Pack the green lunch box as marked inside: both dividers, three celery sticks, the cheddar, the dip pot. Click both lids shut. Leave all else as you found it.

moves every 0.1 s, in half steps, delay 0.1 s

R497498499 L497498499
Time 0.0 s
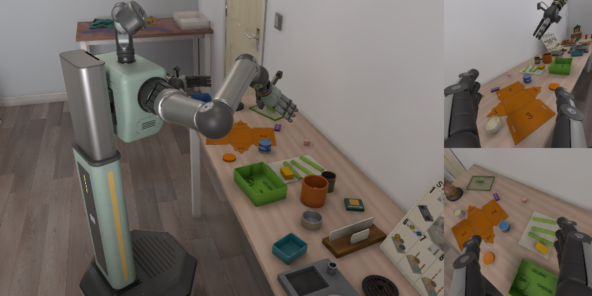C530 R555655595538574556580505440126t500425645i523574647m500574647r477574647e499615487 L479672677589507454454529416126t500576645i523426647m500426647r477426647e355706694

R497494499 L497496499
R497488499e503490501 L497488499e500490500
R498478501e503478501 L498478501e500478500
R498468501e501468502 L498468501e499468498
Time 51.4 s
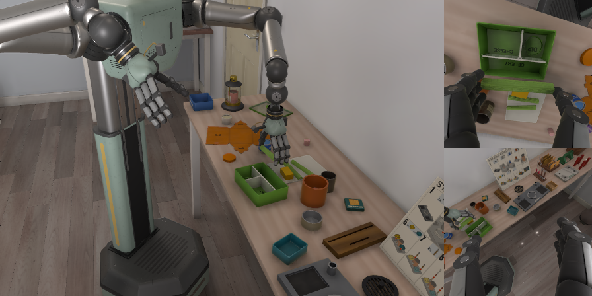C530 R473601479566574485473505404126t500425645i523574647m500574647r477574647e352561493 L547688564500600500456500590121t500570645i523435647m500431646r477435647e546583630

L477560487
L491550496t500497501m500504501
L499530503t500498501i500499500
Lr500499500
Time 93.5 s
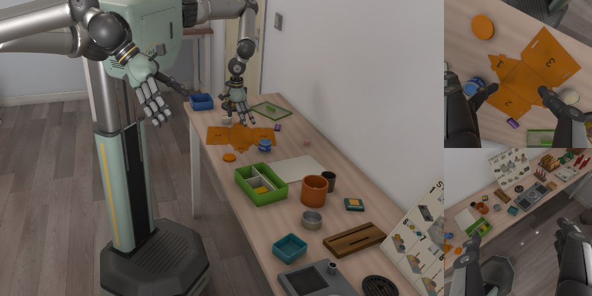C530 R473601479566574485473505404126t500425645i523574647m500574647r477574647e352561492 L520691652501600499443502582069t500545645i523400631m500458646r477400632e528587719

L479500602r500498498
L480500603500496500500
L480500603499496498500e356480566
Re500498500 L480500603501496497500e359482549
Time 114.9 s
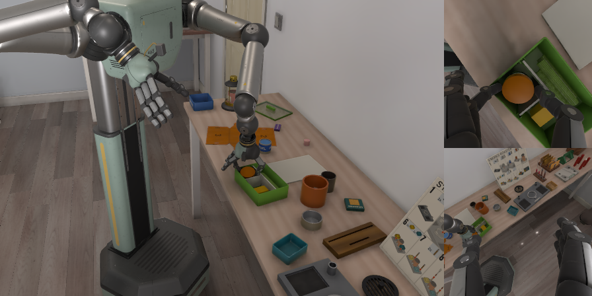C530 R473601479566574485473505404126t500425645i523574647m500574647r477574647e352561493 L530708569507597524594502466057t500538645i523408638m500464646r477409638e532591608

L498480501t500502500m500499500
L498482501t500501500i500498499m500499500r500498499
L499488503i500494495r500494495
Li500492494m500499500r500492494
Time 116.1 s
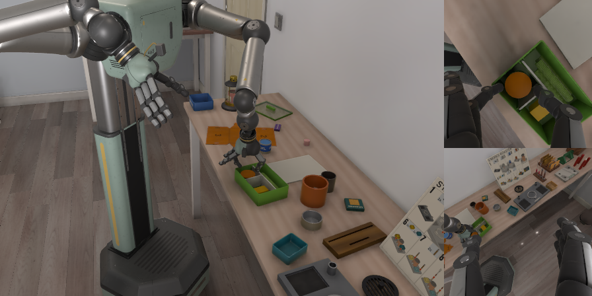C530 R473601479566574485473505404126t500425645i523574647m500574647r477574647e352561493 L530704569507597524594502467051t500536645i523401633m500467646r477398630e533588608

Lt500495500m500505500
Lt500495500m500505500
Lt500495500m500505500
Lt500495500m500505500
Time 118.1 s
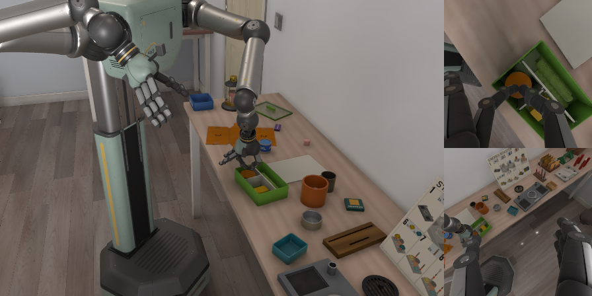C530 R473601479566574485473505404126t500425645i523574647m500574647r477574647e352561493 L530704569507597524594502467000t500509645i523401633m500494647r477398630e534588609

L499502503494500501500t500493497i500497498m500513494r500501500
L499502503492500502500t500496498i500502501m500507497r500505504
L500502504490500503500i500502502
L500502504490500503500t500497499i500504503
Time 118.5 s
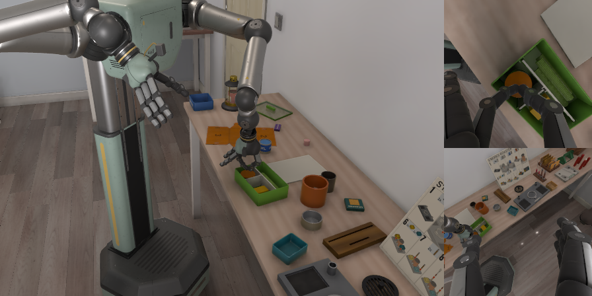C530 R473601479566574485473505404126t500425645i523574647m500574647r477574647e352561493 L530705569505598520594502466000t500509645i523402633m500495647r477404635e535588611

L499500503492500502500i500505504r500499499
L499500503492500502500i500503502
L499502503492500502500i500503502
L499502503492500502500t500497498i500502501
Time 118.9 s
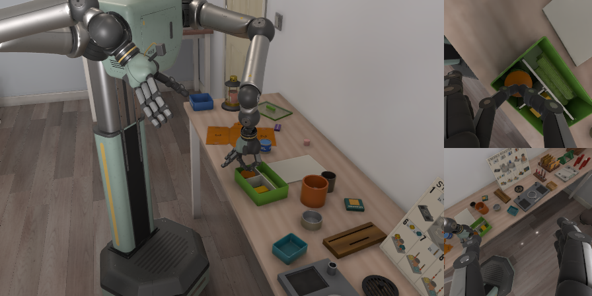C530 R473601479566574485473505404126t500425645i523574647m500574647r477574647e352561493 L530705569504599513594501466000t500509645i523406636m500495647r477407637e539588617

L499502503492500502500t500498498i500503502m500505497e508496516
L500502504492500502500m500505498e508494516
L500502504490500503500
L499502503490500503500m500504498
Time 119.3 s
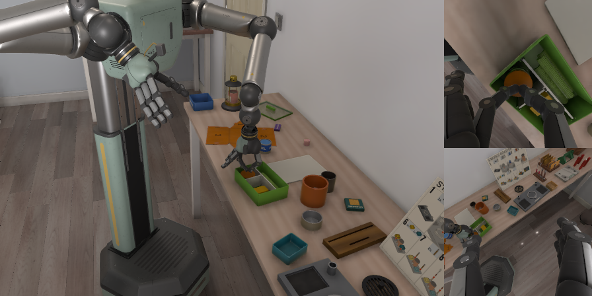C530 R473601479566574485473505404126t500425645i523574647m500574647r477574647e352561493 L530706569502600507594500466000t500510644i523409638m500495646r477407637e541587619

L499504503493500504500
L499502503493500504500
L500502504492500502500
L499500503
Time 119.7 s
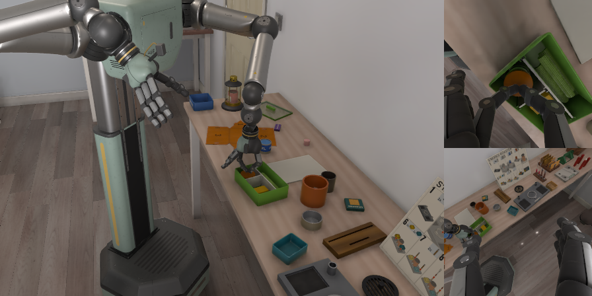C530 R473601479566574485473505404126t500425645i523574647m500574647r477574647e352561493 L531707569500600501594501466000t500510644i523409638m500495646r477407637e543588624

hold
Lt500498499
hold
L499500503
L499506503
L499512503
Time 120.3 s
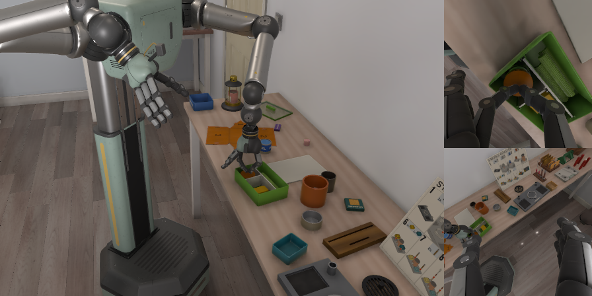C530 R473601479566574485473505404126t500425645i523574647m500574647r477574647e352561493 L530707569500600500594500466000t500510644i523409638m500495646r477407637e543588625

L499514503
L499514503t500494497i500499499m500510495
L499520503t500484492i500501500m500525485
L499526503t500475486i500504502m500537474r500499499
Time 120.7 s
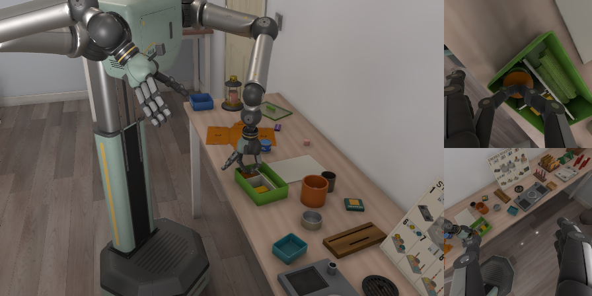C530 R472600479566573485473505404126t500425645i523574647m500574647r477574647e352561493 L531709569500600500594500466000t500509643i523409638m500496645r477407637e543590625

L497530504t500475486i500507504m500537474r500501501
L496534505r500502501e495532498
Li500506503r500501501e496534500
Lt500503503i500483488m500500502r500488490
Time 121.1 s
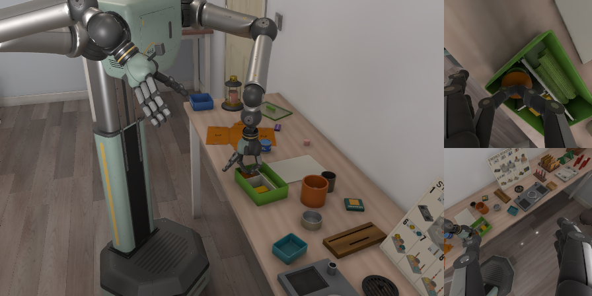C530 R472600479566573485473505404126t500425645i523574647m500574647r477574647e352561492 L531709568501600499594499467000t500507642i523415641m500496644r477410639e543591625

L497534506t500501503
hold
L495532507t500506503m500493502
L495516507t500512503m500490502
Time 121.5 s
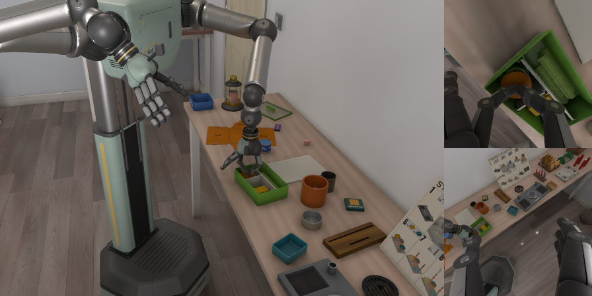C530 R472601479566573485473505404126t500425645i523574647m500574647r477574647e352561492 L531709568501600500594499467000t500507642i523400631m500495645r477399631e543591625

L493494508t500518503m500487502
L497458506t500523503m500484502
L501422511501498502500t500522502m500485501
L505414540503494501500t500509500m500491500
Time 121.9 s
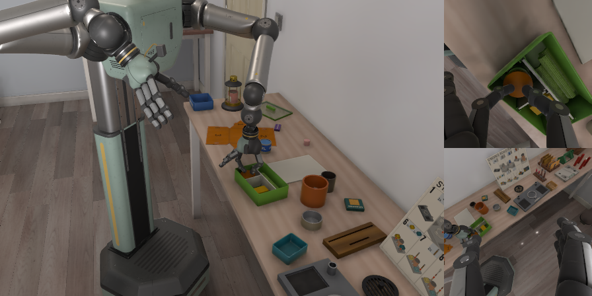C530 R473601478566574485473505404126t500425645i523574647m500574647r477574647e352561492 L531706569500600500594500466018t500519645i523398629m500484646r477398629e544589627

Re502498499 L512432570504488503500t500501500m500496500e523450560
L521462591505484506500t500496499e523464574
L526488601508482507500
L526500606508480507500t500498500
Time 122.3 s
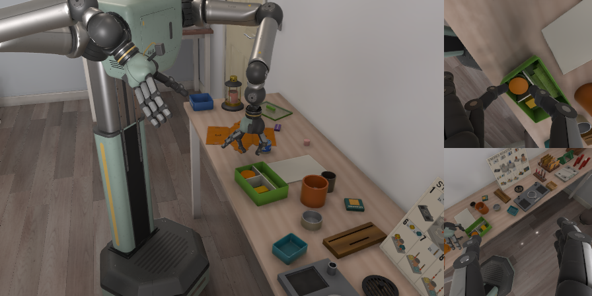C530 R472600479566574485473505404126t500425645i523574647m500574647r477574647e352560493 L533691581498600502597503474035t500528645i523398629m500476646r477398629e549578640

L525500604507480505500t500499500
L524500605507480505500
L524500605508482507500
L524498605508482507500e496492579
